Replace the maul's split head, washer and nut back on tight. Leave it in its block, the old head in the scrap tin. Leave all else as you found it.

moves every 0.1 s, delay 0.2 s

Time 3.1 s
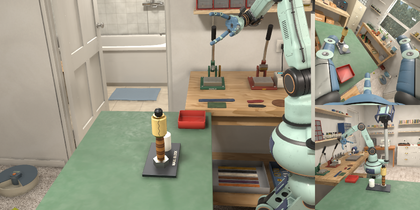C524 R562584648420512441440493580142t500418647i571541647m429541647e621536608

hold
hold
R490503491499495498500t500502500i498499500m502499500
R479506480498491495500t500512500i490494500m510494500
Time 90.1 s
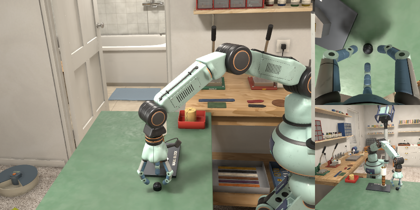C524 R486681501500600500492500400055t500465646i531518646m469518646e557586540

R501515499t500505500i496498500m504498500
R501509500i496497500m504498500
Rt500504500m504498500
Rt500505500i496497500m504498500
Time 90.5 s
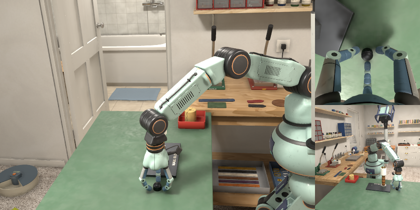C524 R487688501500600500492500400043t500471646i526515646m474515646e556589540

Ri496498500m504498500
Rt500504500i496498500m504498500
Rt500504500i496498500m504498500
Rt500504500i496498500m504497500
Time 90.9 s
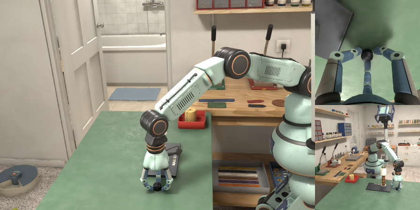C524 R487689501500600500492500400033t500476646i521512646m479513646e556589540

Rt500499500i496498500m501499500
Rt500499500i496498500m499500500
Rt500501500i500499500m501499500
Rt500509497i491495496m511493496
Rt500514495i485491492m517490492
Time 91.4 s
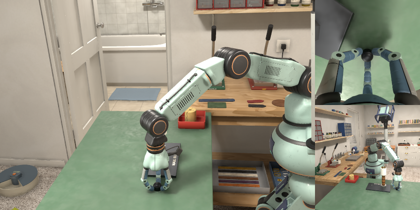C524 R487689501500600500492500400028t500477647i517510647m480512647e556589540

R500498500
R500487500t500514493i483490490m517490490
R500473500500499500500t500515493i482490489m519489489
R500459500500496500500
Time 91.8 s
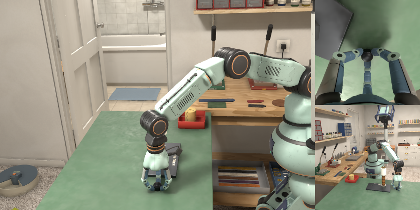C524 R487688501500600500492500400024t500480647i516509646m482511647e556589540

R500450500500493500500t500516493i481489489m520488489
R500446500500490500500t500518491i479488487m522487487
R500446501500488500500t500520490i477487485m525486485
R500445501500488500500t500521489i476486483m526485483
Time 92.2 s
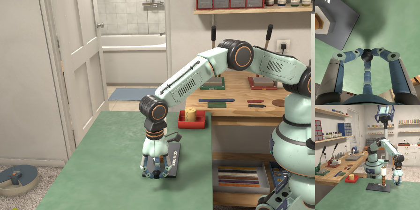C524 R487672501500600500497500400023t500480646i516509646m482511646e559581541

R500445502500488500500
R501445505500488500500t500520489i476486484
R502448510500488499500
R502450520500488499500
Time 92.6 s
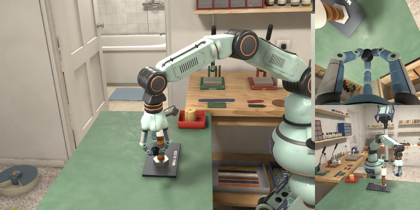C524 R487648501499600500515500401023t500481646i515509645m482511646e563573543

R503458530500488500500
R504468542500488500500
R505481548501488499500
R504492549501489499500
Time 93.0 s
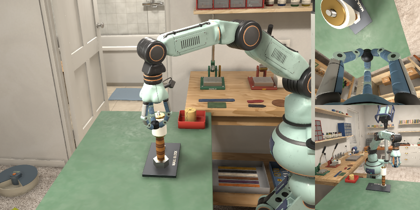C524 R488628510499600499533500406023t500481646i515509645m482511646e567565548

R504499544500490500500
R503505531500494500500
R502508517
R500506506
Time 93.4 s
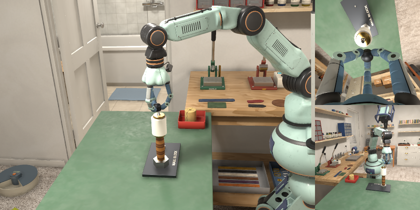C524 R490623530500600499548500412023t500481646i515509645m482511646e572555559

R500503502
hold
hold
Ri477486485m527486483
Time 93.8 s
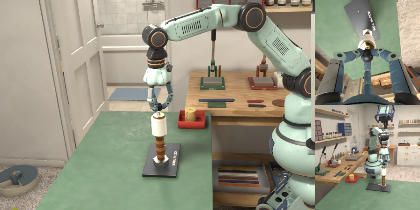C524 R490625534500600500550500413023t500481646i515509645m482511646e573554562

hold
hold
R500501500
R500503500
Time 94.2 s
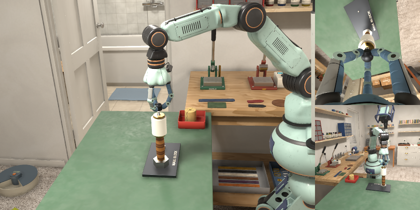C524 R490625534500600500550500413023t500481646i516509646m482511646e573554562

R500504500
R500504500
R500505500
R500505500
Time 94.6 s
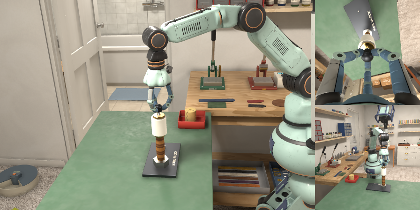C524 R490627534500600500550500413023t500481646i516509646m483511646e573554562

R500505500
R500504500
R500503500
hold
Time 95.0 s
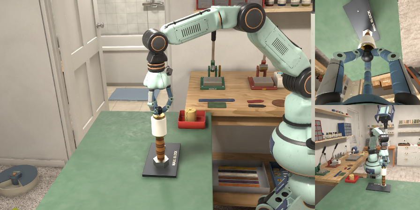C524 R490629534500600500550500413023t500481646i516509646m483511646e572555562

hold
R500501499500521500500
R500501499500543500500
R500501499500552500500
R500501500500553500500
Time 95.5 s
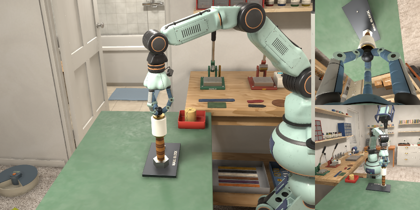C524 R490629534500600500539500408023t500481646i516509646m483512646e572555562

R500501500500552500500
R500501499500553501500
R499501499500553501500
R500501499500553500500i475487485m526484483
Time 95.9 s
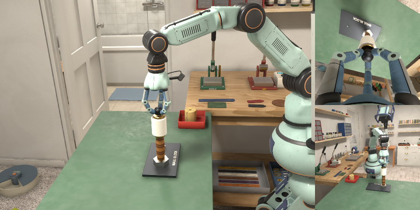C524 R490629534500600500463500407023t500481646i516509646m483512646e572555561

R500501500500552500500
R499501500500552500500
R499501500500553500500
R499501500500552501500
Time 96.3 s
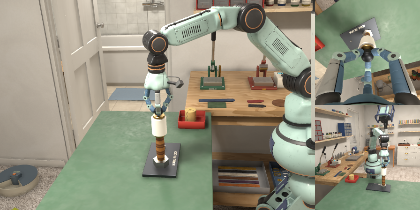C524 R490629534500600500409500460023t500481646i516509646m483512646e572555561

R500501500500554501500
R500501500500554501500
R499501500500553500500
R499501500499552500500
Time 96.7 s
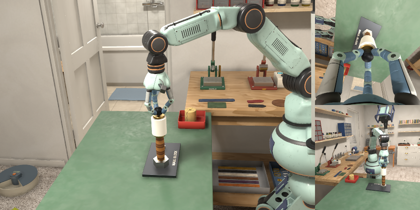C524 R490630534500600500407500536023t500481646i516509646m483512646e572555561

R500501500500553501500
R501501500500553501500
R500500500500553500500
R500501500500552500500
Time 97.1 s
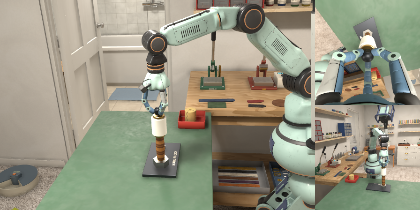C524 R490630534500600500459500591023t500481646i516509646m483512646e572555561

R500501500500552501500t501519490i475487484
R500500500500553501500
R500501500500553500500
R500501500500548500500
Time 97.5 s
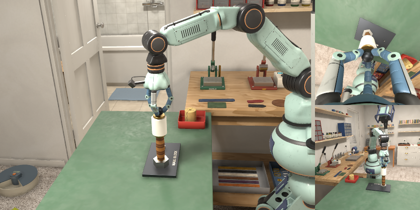C524 R490630534500600500536500593023t500481646i516510646m483512646e572555561

R500501500500530500500
R500501499500512500500
hold
hold
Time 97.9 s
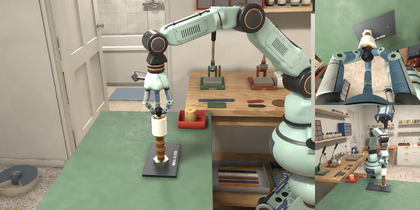C524 R490630534500600500585500553023t500481646i516510646m483512646e572555562

R500501500500498500500t501514493i480491489m520487488
R500501500500496500500t500505498i493497497m507495497
R500501500500492500500t500499500i501500500m499501500
R500501500500485500500t500497500i503501500m498502500
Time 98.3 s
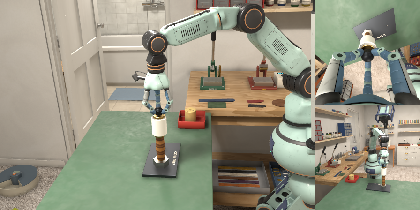C524 R490630534500600500586500551023t500481646i516510646m483512646e572555561

R500501500500470500500t500495500i504502500m497503500
R500500499500456500500t500490500i509504500m493504500
R500499499500449500500i510505500
R500500500500447500500t500495500i507503500m495501500
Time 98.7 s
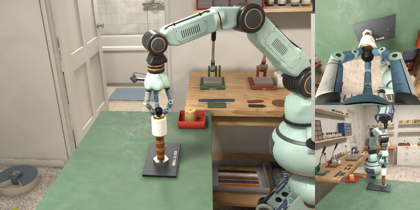C524 R490630534500600500571500570029t500478646i519512646m480513646e572555562

R500500500500447499500i502501500
R500500500500448499500
R500500500500448500500
R500500500500448500500
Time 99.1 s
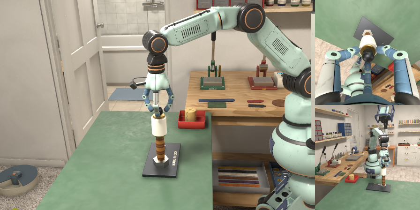C524 R490630534500600500502500600045t500470646i527516646m474515646e572555561

R500499500500448499500
R500500500500448499500
R500500500500448500500
R500500500500448500500
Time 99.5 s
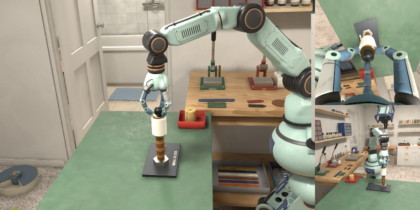C524 R490630534500600500431500572044t500470646i526515646m474515646e572555561

R500500500500448499500
R500500500500448499500
R500500500500447500500
R500500500500448500500
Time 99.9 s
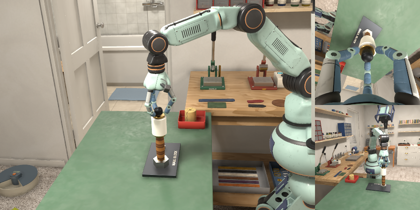C524 R490630534500600500400500503044t500470646i526515646m474515646e572555561

R500500500500447499500
R500500500500447499500
R500500500500448500500
R500500500500448500500
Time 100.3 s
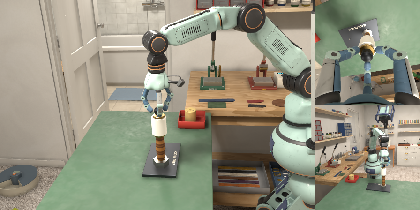C524 R490630534500600500427500432044t500470646i526515646m474515646e572555561

R500499500500448500500
R500500500500447500500
R500500500500447500500
R500500500501448499500
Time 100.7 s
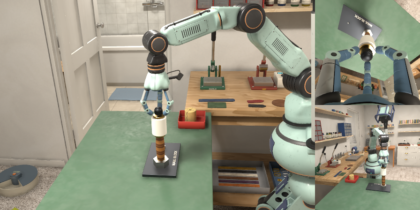C524 R490630534500600500496500400044t500470646i526515646m474515646e572555562

R500500500501448499500
R500500499500447500500
R500500500499447500500
R500499500500451500500
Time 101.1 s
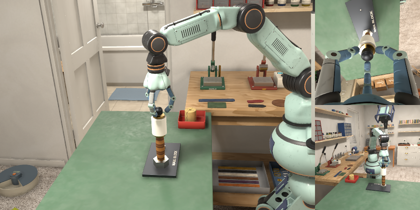C524 R490630534500600500567500426044t500470646i526515646m474515646e572555561

R500500500500470500500
hold
hold
R500499500500500500500
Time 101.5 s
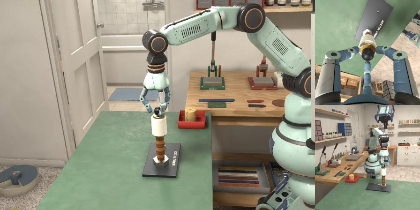C524 R490629534500600500598500482044t500470646i526515646m474515646e572555561

hold
R500500500
Rt500504500i496498500m504498500
hold
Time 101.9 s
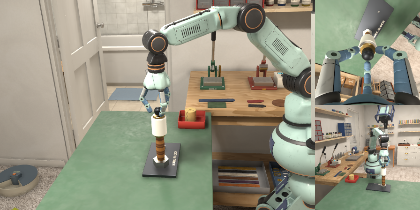C524 R490629534500600500599500484044t500470646i526515646m474515646e572555561

Rm504498500
Rt500504500i496498500m504498500
Ri496498500m504498500
Rt500503500i496498500m504498500
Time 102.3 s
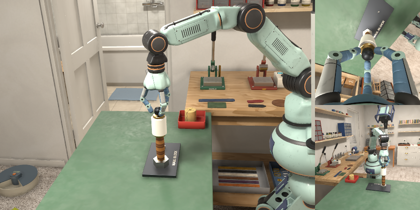C524 R490629534500600500599500484036t500474646i523513646m478513646e572555561

Rt500503501i496498500m504497500
Rt500503501i499499500m504497500
Rt500504500i501500500m504497500
Rt500501500i499499500m501500500
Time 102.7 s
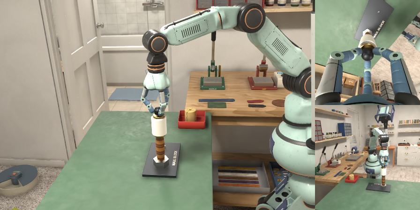C524 R490629534500600500599500484028t500477647i519512647m482510647e572555562

Rt500505498i492495497m506496497
Rt500509496i486492494m511494494
R500501500500504500500t500510496m511493494
R500500500500522500500
R500500500500542500500m510494495
R500500500500551500500
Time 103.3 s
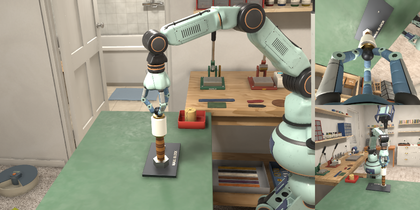C524 R490629534500600500598500481025t500479646i519511647m484509646e572555561

R500500500500554501500i487492494m511494495
R500500500500554501500t500511495i485491492m513493493
R500500500500555500500t500512494i484491491m514492492
R500500500500554500500t500513494i483490491m515491492
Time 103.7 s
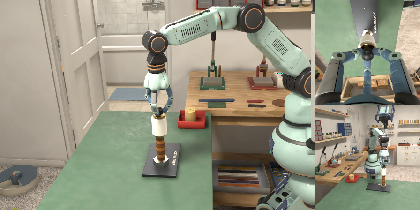C524 R490629534499600500564500423025t500479647i519511647m484509646e572555561

R500500500500554500500
R501500500500554500500
R501500500500554500500
R500500500500554501500
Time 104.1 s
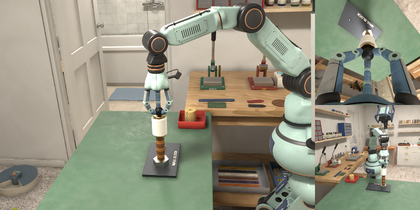C524 R490630534500600500490500401024t500479646i518511646m485509646e572555561

R500500500500553501500
R500500499500553500500
R500500499500554500500
R500500500500554501500
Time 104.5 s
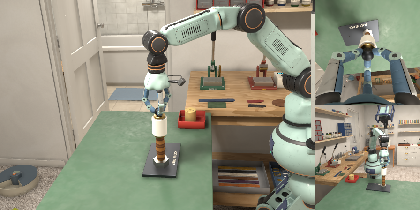C524 R490630534500600500421500438024t500479646i518511646m485509646e572555561

R500500500500553501500
R500500500500553500500
R500500500500554500500
R500500500500554501500
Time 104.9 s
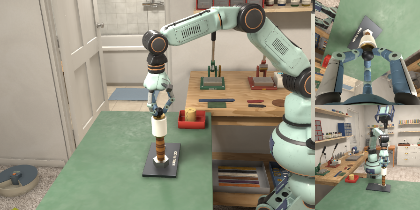C524 R490630534500600500401500513024t500479646i518511646m485509646e572555561

R500500500500553501500
R500500500500553501500
R500500500500554500500
R500500500500554500500
